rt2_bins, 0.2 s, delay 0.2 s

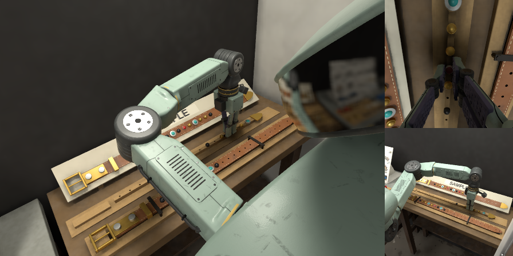R 661 -288 21, 0 0 -100, -100 -4 0, 11. Base. Camera 139 205 576, 67 -44 -60, -60 -80 -8

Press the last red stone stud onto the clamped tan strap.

0 124 133 142 128 128 130 254 128 128 128
